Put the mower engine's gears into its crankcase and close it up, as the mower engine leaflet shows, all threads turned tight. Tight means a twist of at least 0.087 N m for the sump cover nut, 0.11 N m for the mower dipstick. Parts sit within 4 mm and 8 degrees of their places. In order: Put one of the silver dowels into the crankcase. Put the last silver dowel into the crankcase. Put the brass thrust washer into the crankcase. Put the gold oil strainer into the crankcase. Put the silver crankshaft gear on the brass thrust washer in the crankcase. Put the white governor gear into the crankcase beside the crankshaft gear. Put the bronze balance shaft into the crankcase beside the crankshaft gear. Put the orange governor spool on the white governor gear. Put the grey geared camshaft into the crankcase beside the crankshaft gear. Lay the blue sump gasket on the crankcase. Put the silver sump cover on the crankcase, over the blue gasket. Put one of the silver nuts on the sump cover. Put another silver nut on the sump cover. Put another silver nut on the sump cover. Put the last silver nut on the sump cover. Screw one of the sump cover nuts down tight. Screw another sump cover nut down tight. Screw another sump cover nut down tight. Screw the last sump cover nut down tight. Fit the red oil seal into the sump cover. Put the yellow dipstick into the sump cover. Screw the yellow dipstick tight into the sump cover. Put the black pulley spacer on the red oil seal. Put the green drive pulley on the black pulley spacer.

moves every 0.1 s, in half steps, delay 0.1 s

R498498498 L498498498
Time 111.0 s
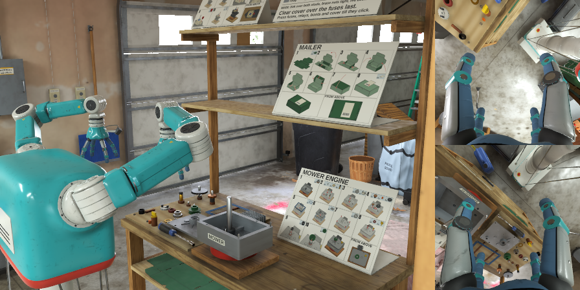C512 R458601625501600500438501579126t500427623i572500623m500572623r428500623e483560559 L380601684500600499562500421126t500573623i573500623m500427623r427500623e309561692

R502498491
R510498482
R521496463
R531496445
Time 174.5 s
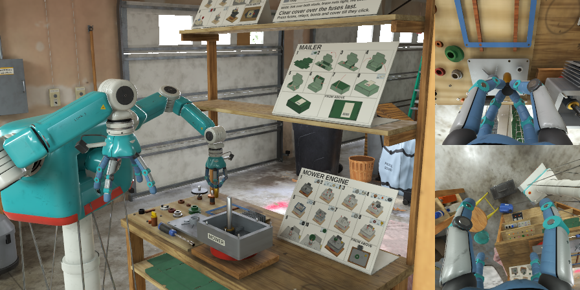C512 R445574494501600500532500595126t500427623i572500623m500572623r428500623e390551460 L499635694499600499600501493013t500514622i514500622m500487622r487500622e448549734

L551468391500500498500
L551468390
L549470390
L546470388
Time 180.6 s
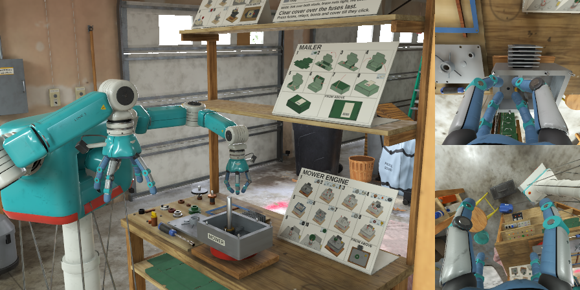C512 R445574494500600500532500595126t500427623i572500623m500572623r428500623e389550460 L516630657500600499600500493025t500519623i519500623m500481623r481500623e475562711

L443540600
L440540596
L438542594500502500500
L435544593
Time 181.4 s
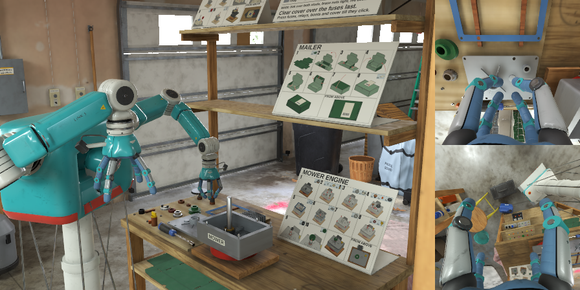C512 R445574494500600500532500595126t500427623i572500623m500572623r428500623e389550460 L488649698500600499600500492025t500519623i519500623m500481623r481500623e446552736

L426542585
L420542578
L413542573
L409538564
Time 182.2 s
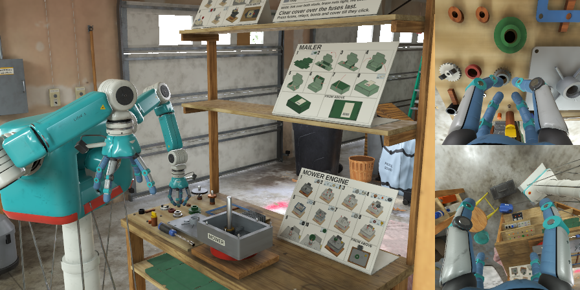C512 R445574494500600500532500595126t500427623i572500623m500572623r428500623e389550460 L453667726500600499600500492025t500519623i519500623m500481623r481500623e433544739

L493514504
hold
hold
hold
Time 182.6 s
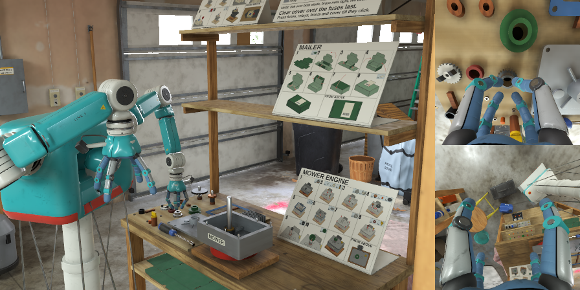C512 R445574494500600500532500595126t500427623i572500623m500572623r428500623e389550460 L452670727500600500600500492025t500519623i519500623m500481623r481500623e434547740

hold
hold
L502498502
hold
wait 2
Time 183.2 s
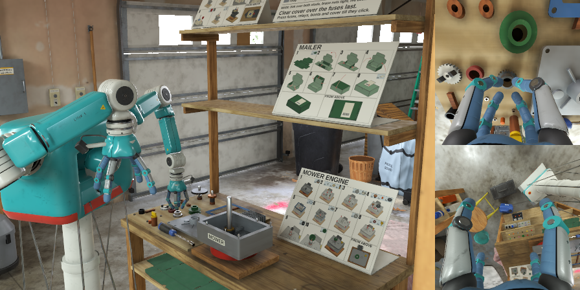C512 R445574494500600500532500595126t500427623i572500623m500572623r428500623e389550460 L452670727500600500600500492025t500519623i519500623m500481623r481500623e434547740

Lt500508500i509500500m500492500r492500500
hold
hold
hold
hold
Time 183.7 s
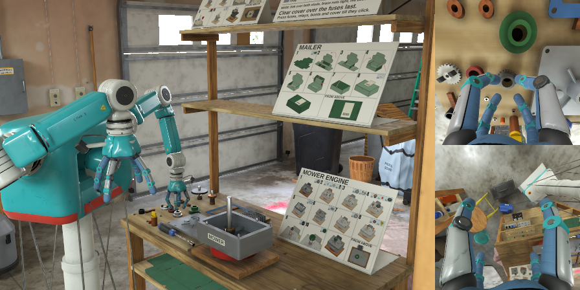C512 R445574494500600500532500595126t500427623i572500623m500572623r428500623e389550460 L452670727500600500600500492038t500526623i526500623m500474623r475500623e434547740

hold
L498506500502500500500
L498520500
L498526500
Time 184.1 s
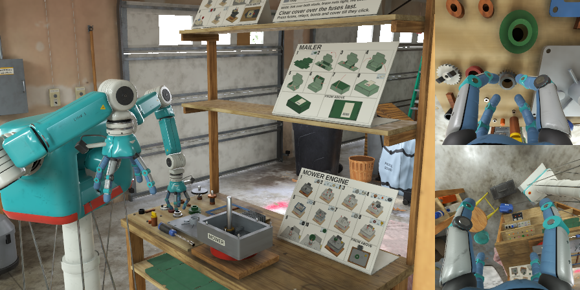C512 R445574494500600500532500595126t500427623i572500623m500572623r428500623e389550460 L452671727500600500600500492040t500527623i528500623m500473623r473500623e434548740

L498526500
L498516500
L498506498
hold
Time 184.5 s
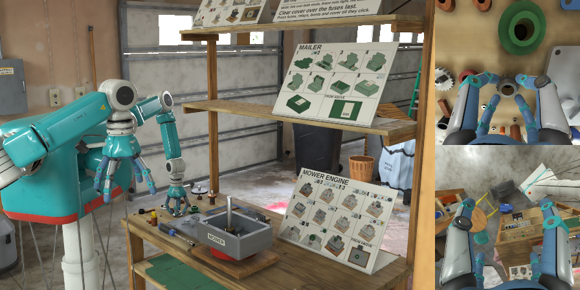C512 R445574494500600500532500595126t500427623i572500623m500572623r428500623e389550460 L452676727500600500600500492040t500527623i528500623m500473623r473500623e436553740

hold
Lt500495500i497500500m500505500r504500500
Lt500494500i496500500m500506500r505500500
hold
Lt500494500i496500501m500506500r505500500
Lt500494500i496500501m500506500r505500500
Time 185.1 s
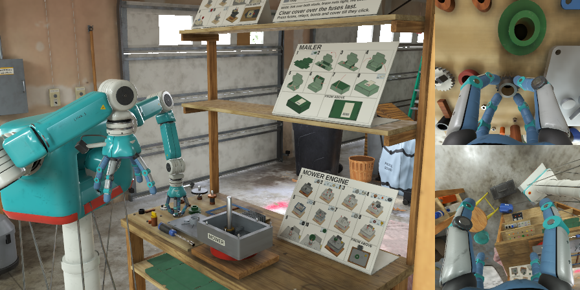C512 R445574494500600500532500595126t500427623i572500623m500572623r428500623e389550460 L452676727500600500600500492031t500522623i525500623m500478624r477500623e436553740

Lt500498500i496500500m500506500r505500500
Lt500500499i494500500m500501499r505500500
Li494500500r500500499
Li497500500r500500499
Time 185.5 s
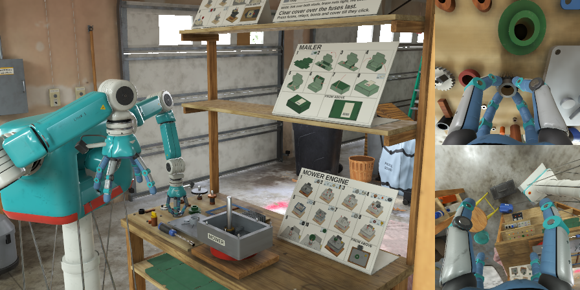C512 R445574494500600500532500595126t500427623i572500623m500572623r428500623e389550460 L452676727500600501600500492027t500521624i520500624m500480624r480500624e436553740

Lt500491497i491500496m500512496r511500496
Lt500485494i483500491m500521491r520500491
Li483500490r520500490
L500494500
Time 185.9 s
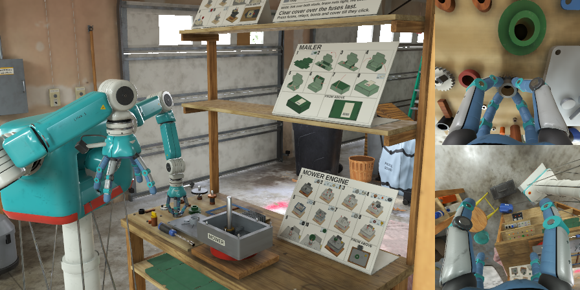C512 R445574494500600500532500595126t500427623i572500623m500572623r428500623e389550460 L452676727500600500600500492024t500519623i519500623m500482623r481500623e436553740

L502468500
L511438494
L539430472i484500492
L572438451t500486493i482500490m499522489r521500489
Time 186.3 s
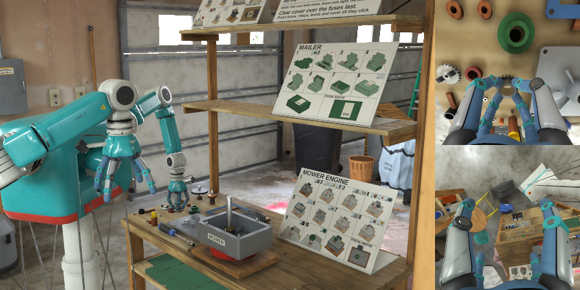C512 R445574494500600500532500595126t500427623i572500623m500572623r428500623e389550460 L454668726500600501600500492023t500519623i518500623m500482623r481500623e434547740

L589446439t500484492i479500488m499524487r523500487
L595450434t500483491i477500487m499526485r525500485
L589450429m499526485
L582448422m499525485
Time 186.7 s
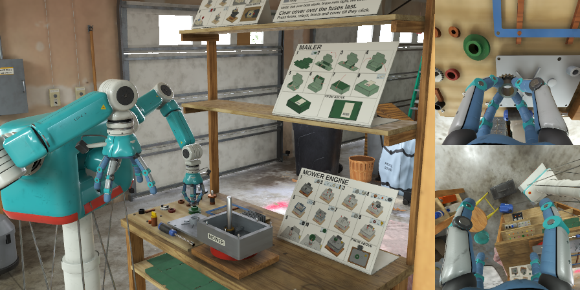C512 R446574494500600500532500595126t500427623i572500623m500572623r428500623e389550460 L474657712500600500600500492023t500518623i518500623m500482623r482500623e437545738

L572446414500498500500m499525486
L563446407
L555444401
L548444396e561530467
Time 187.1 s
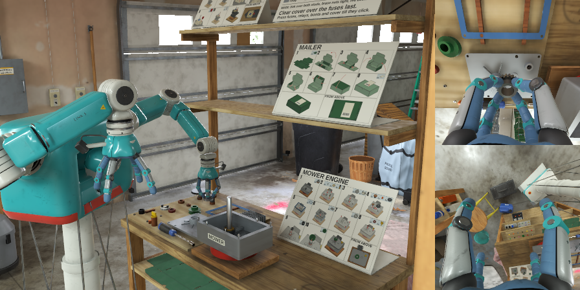C512 R445574494500600500532500595126t500427623i572500623m500572623r428500623e389550460 L490645693499600500600501493023t500518623i518500623m500482623r482500623e445552736

L539444394
L535444393
L531444392m499525486
L527444392m499525486
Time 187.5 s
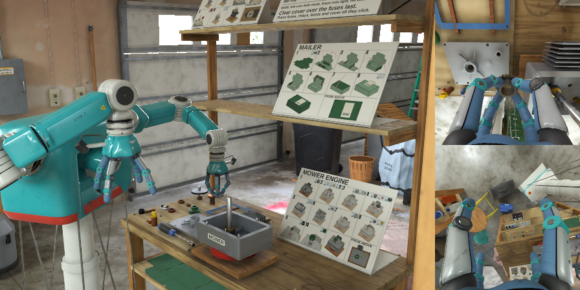C512 R445574494500600500532500595126t500427623i572500623m500572623r428500623e389550460 L500634670499600500600501493023t500518623i518500623m500482623r482500623e459558728

L525446391m499525486
L525446391m499525486
L525446393m499525486
L521452402m499525486
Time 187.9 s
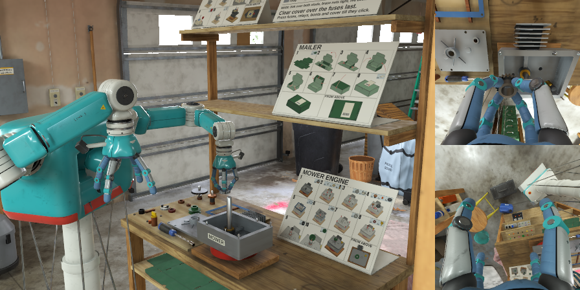C512 R445574494500600500532500595126t500427623i572500623m500572623r428500623e389550460 L506622646499600500600501493023t500518623i518500623m500482623r482500623e474563713

L514476428m498525486
L508500458m498525486
L503506483m498525486
L499500496m498525486
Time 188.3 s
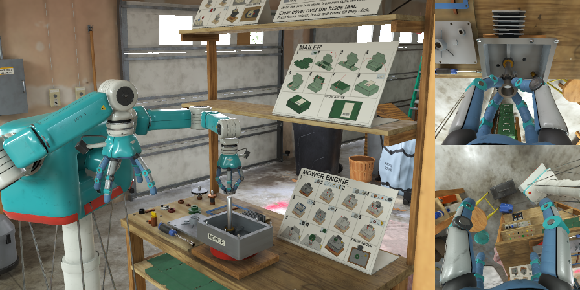C512 R446574494500600500532500595126t500427623i572500623m500572623r428500623e389550460 L509619632499600500600501493023t500518623i518500623m500482623r482500623e482564699

Lm498525486
Lm498525486
Lm498525486
Lm498525486
Lm498525486
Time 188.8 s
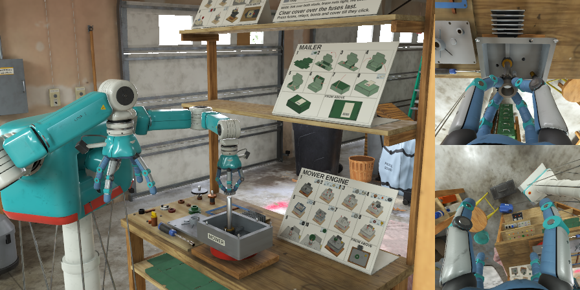C512 R446574494500600500532500595126t500427623i572500623m500572623r428500623e389550460 L510619631499600500600501493023t500518623i518500623m500482623r482500623e482564698

Lm498525486
Lm498525486
Lm498525486
L498496502m498525486
Lm498525486
L496502501m498525486
L494512499498500500500m498525486
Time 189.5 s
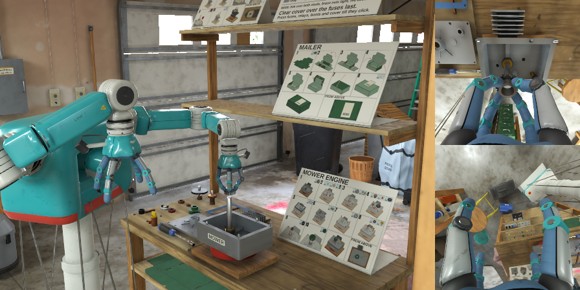C512 R445574494500600500532500595126t500427623i572500623m500572623r428500623e389550460 L510619632499600500600501493023t500518623i518500623m500482623r482500623e482564698

L494516499m498525486
L496514499498500500500m497525486
L498512498m497525486
L498516500m497525486
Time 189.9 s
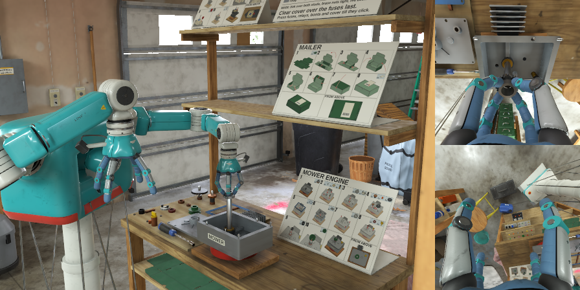C512 R446574494500600500532500595126t500427623i572500623m500572623r428500623e389550460 L509623631499600499600501493023t500518623i518500623m500482623r482500623e482566699

L498520500m497525486
L498524500m497525486
L498530500m497525486
L496534501m497525486
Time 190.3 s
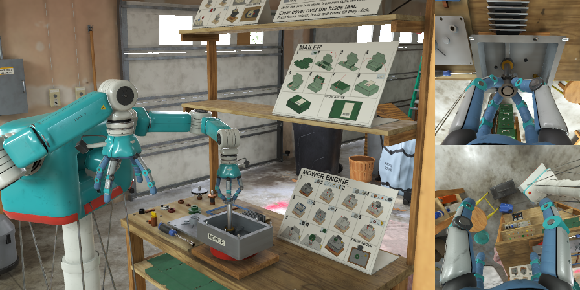C512 R445574494500600500532500595126t500427623i572500623m500572623r428500623e389550460 L509629631499600499600501493023t500518623i518500623m500482623r482500623e482569699

L496536501m497525486
L498538500m497525486
L498536500t499483491m497525486
L498532500t499483491m497525486
